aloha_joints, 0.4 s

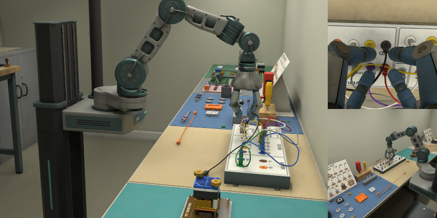R joints 42 -51 25 94 1 61 -39, 592 -48 137, 0 -1 -100, 68 73 0, 33, tips 0 -26 157, 26 0 157, 0 26 157, -31 0 157. Torso joints 556. Base. Camera 618 -1551 525, -21 95 -24, 98 22 1
[0.732, -0.893, 0.444, 1.635, 0.019, 1.061, -0.677, 0.21, 0.000, -0.026, 0.157, 0.026, 0.000, 0.157, 0.000, 0.026, 0.157, -0.031, 0.000, 0.157, 0.556, 0.000, 0.000, 0.000]

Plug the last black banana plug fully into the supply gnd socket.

[0.799, -0.963, 0.361, 1.728, 0.260, 1.051, -1.132, 0.20, 0.000, -0.025, 0.157, 0.025, 0.000, 0.157, 0.000, 0.025, 0.157, -0.026, 0.000, 0.157, 0.556, 0.000, 0.000, 0.000]
